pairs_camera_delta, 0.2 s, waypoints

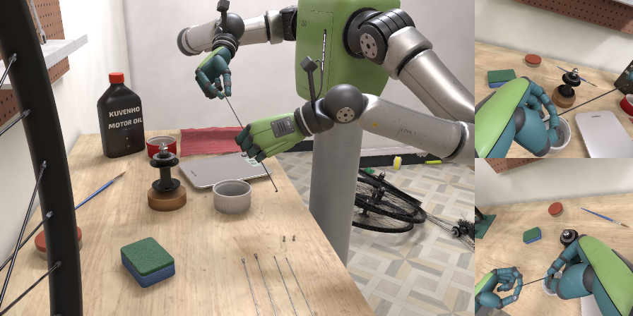R -32 -149 944, 42 78 -47, -90 41 -13, 0, tips 15 38 124, 16 54 125, 6 43 71, -10 41 64, -21 40 57. L 25 -28 878, -37 34 86, 88 -17 45, 0, tips 18 -39 106, 19 -51 108, 7 -44 68, -10 -42 60, -22 -40 54. Camera 469, 0 -92 -38

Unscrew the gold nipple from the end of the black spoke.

R: position x=+1 y=-1 z=+1 rotation rx=-12.5 ry=-23.2 rz=+14.2 thumb thumb_x=+0 thumb_y=+2 thumb_z=+0 index index_x=+1 index_y=-2 index_z=+0 middle middle_x=+0 middle_y=+0 middle_z=+0 ring ring_x=+0 ring_y=+0 ring_z=+0 little little_x=+0 little_y=+0 little_z=+0 | L: position x=+0 y=+0 z=+0 thumb thumb_x=+1 thumb_y=-2 thumb_z=-1 index index_x=+0 index_y=+2 index_z=-1 middle middle_x=+0 middle_y=+0 middle_z=-1 ring ring_x=+0 ring_y=+0 ring_z=+0 little little_x=+0 little_y=+0 little_z=-1
